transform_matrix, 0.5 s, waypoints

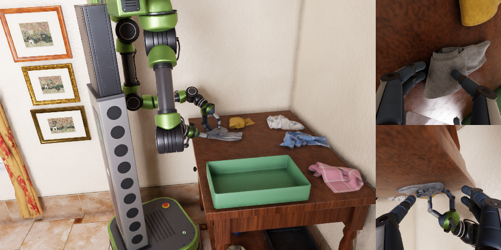R 318 -63 824, 69 46 -56, -55 83 0, 89, tips 0 -54 146, 12 52 147, -12 53 147. L 459 15 797, 17 -34 -93, 42 -83 38, 50, tips 0 34 145, 12 -33 147, -12 -33 147. Base. Camera -327 -1252 1542, 39 81 -43, 89 -46 -5
right matrix: -0.472 -0.550 0.689 0.318 -0.307 0.835 0.457 -0.063 -0.827 0.004 -0.563 0.824; gripper: 0.089; thumb: 0.000 -0.054 0.146; index: 0.012 0.052 0.147; middle: -0.012 0.053 0.147
left matrix: 0.894 0.415 0.166 0.459 0.447 -0.827 -0.341 0.015 -0.004 0.379 -0.925 0.797; gripper: 0.050; thumb: 0.000 0.034 0.145; index: 0.012 -0.033 0.147; middle: -0.012 -0.033 0.147
base: 0.000 0.000 0.000

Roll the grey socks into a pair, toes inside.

right matrix: -0.472 -0.550 0.689 0.318 -0.306 0.835 0.457 -0.063 -0.827 0.004 -0.563 0.824; gripper: 0.090; index: 0.012 0.053 0.147
left matrix: 0.894 0.407 0.189 0.462 0.448 -0.804 -0.390 0.010 -0.007 0.433 -0.901 0.790; gripper: 0.022; thumb: 0.000 0.014 0.141; index: 0.012 -0.017 0.143; middle: -0.012 -0.017 0.143
